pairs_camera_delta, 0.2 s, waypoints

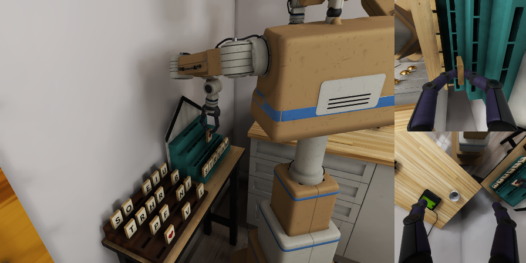R 432 -340 1188, 6 86 51, -98 14 -12, 126, tips 0 -74 146, 0 74 147. L 60 -5 1310, -5 83 55, -88 -29 36, 7, tips 0 13 145, 0 -11 146. Base. Camera 1646, -6 -86 -51

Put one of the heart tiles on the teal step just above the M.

R: position x=+0 y=+0 z=+0 rotation rx=-0.1 ry=-0.1 rz=+0.1 | L: position x=+26 y=-12 z=+41 rotation rx=+0.5 ry=+0.1 rz=-0.1 grip=-7 thumb thumb_x=+0 thumb_y=-10 thumb_z=-4 index index_x=+0 index_y=+15 index_z=-7 | base forward=+0 left=+0 turn_left=+0.0
